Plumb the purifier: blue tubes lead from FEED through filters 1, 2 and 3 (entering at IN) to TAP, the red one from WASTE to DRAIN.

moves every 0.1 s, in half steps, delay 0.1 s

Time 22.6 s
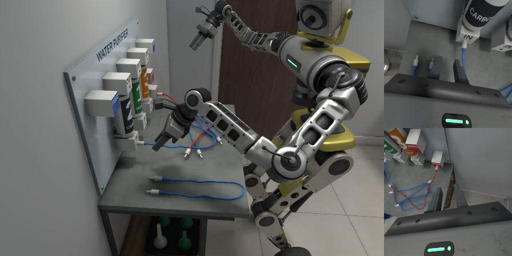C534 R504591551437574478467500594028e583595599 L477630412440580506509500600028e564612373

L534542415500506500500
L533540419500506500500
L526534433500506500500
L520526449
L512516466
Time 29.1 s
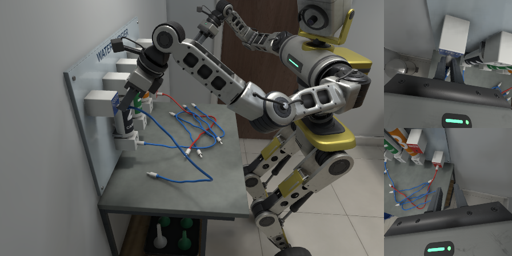C534 R505591551436574478467500594028e583595599 L460583395442581504507500600013e550579382

R492506502
hold
R492506500
hold
L465500501
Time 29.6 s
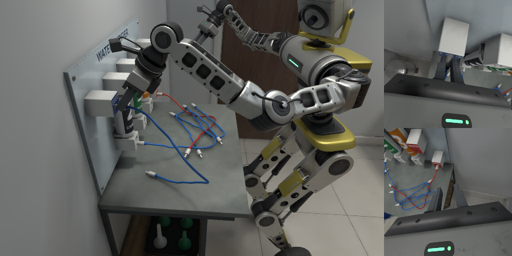C534 R505591551436574478467500594028e584595599 L459583395442581504507500600013e549578382

hold
hold
L484500502500498508500
L502500500500498506500
R494504500 L506500500499500504500
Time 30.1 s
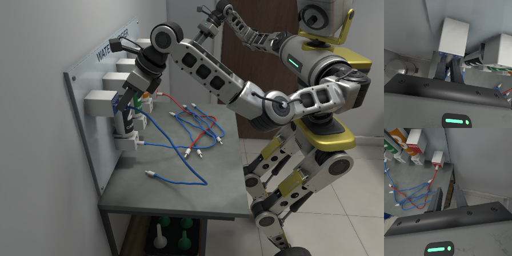C534 R505591551436574478467500594028e584595599 L459583395441581504507500600013e550579382

hold
R502498500 L504500501
L506500499
L506500499
L506500500
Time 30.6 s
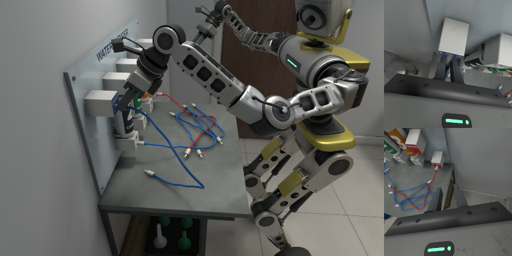C534 R504591551437574478467500594028e583595599 L459584395439579504507501600013e551580380

hold
L506500500501500498516
hold
hold
hold
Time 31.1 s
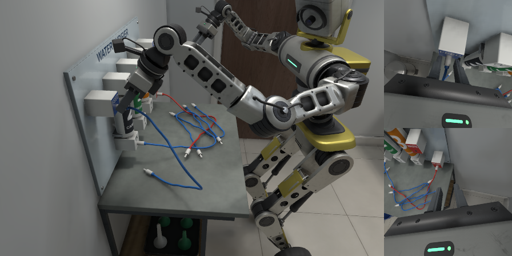C534 R504591551437574478467500594028e583595599 L459584395439579504507500600029e551580379

hold
hold
hold
hold
L516478498e501498496
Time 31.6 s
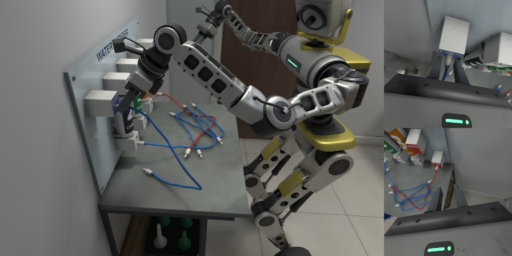C534 R504591551437574478467500594028e583595599 L460584395440580504507500600029e551580379

L536462497e507498486
L562472499500508500500
L575506502500518498500
L569550503500524498500
L555586507500526500500
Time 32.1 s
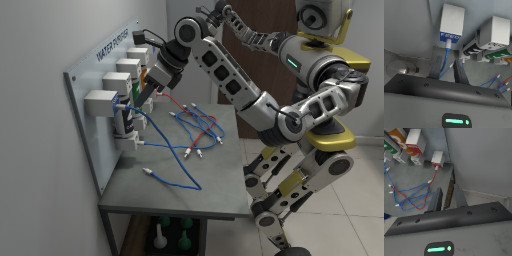C534 R504591551437574478467500594028e583595599 L473580395440580509515500599029e555583373

L548606508500528500500
L546608509500530500500
L539608509501530498500
L532610511501530498500
L513612511500530500500
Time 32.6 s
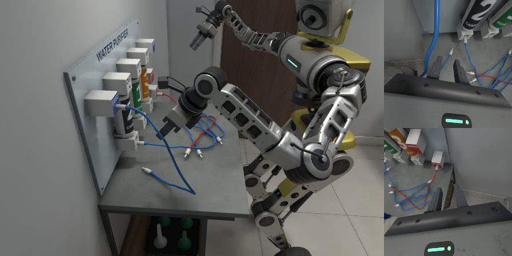C534 R504591551437574478467500594028e583595599 L484605397444580522537500593029e571601361

L495610512500530500500e520546507
L477602514500526500500
L466590519500522500500
L464574520500514500500
L468560519500506500500
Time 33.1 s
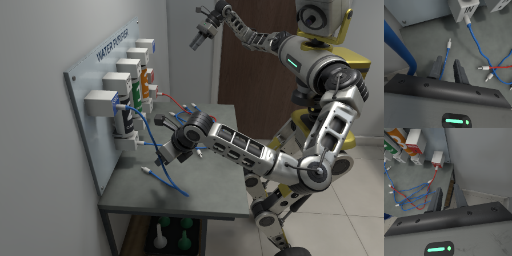C534 R504591551437574478467500594028e583595599 L482633401451580536559500580029e575612364

L477540514
L486520510500500500500
L495506503
hold
hold
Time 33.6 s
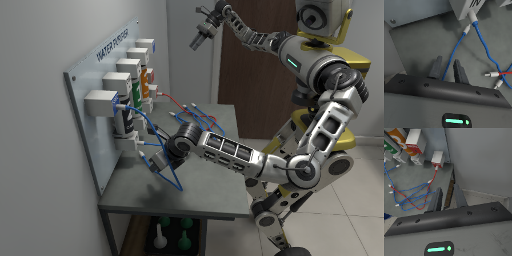C534 R504591551437574478467500594028e583595599 L476642404453580537562500579029e571615368

L500500500
hold
hold
hold
hold
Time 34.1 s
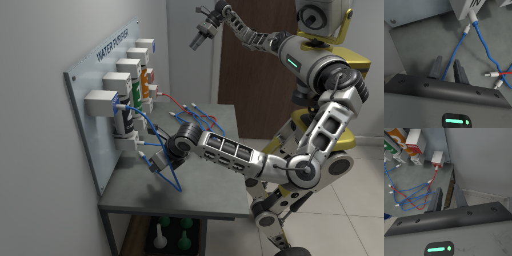C534 R504591551437574478467500594028e583595599 L476642404453580537562500579029e571615368

hold
hold
hold
hold
hold
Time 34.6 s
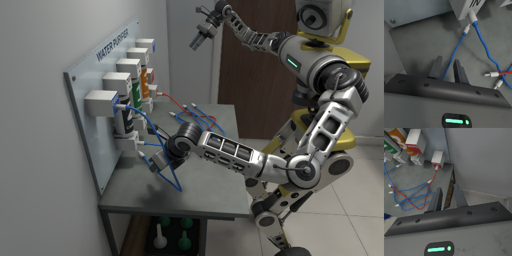C534 R504591551437574478467500594028e583595599 L476642404453580537562500579029e571615368

L515482500500504502500
L530462503503506503500
L544444509505510505500
L549440523506514507500
L540458550508516508500
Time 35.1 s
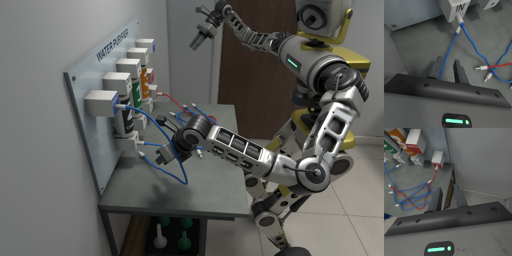C534 R504591551437574478467500594028e583595599 L483633406452577542566500575029e575613365

L518486572510516508500
L480518569510516508500
L447542553508516508500
L428550533508514506500
L426548519508514506500
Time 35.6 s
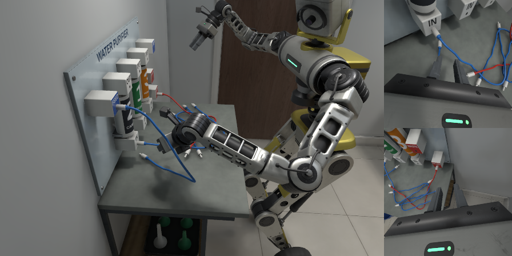C534 R504591551437574478467500594028e583595599 L482634420454571554575500566029e573617368

L438540510506510507500
L453530504503506505500
L469518502502504501500
L482510501
hold
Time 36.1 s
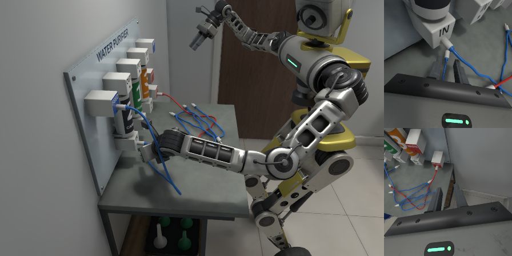C534 R504591551437574478467500594028e583595599 L467644423456566561581500559029e562617380

L498502499500500502500
hold
L500500500
hold
hold
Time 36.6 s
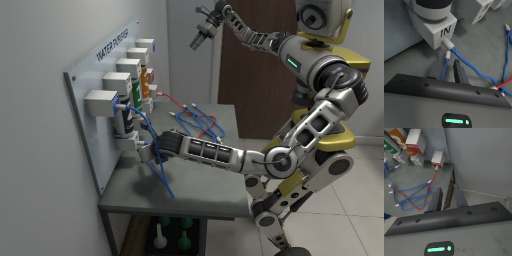C534 R504591551437574478467500594028e583595599 L466644423456565562581500558029e562617381

hold
hold
hold
hold
hold
